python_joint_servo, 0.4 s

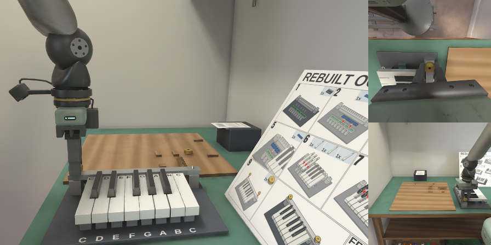R joints 89 7 28 145 -7 29 -150, 176 -252 64, 0 0 -100, 100 9 0, 23. Torso joints 521. Base. Camera -345 -347 262, 95 -22 -21, -21 -98 4
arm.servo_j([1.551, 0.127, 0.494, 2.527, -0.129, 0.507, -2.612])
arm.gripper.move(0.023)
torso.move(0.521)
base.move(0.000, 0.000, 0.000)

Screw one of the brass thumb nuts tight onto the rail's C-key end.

arm.servo_j([1.485, 0.123, 0.425, 2.527, -0.108, 0.507, -2.230])
arm.gripper.move(0.000)
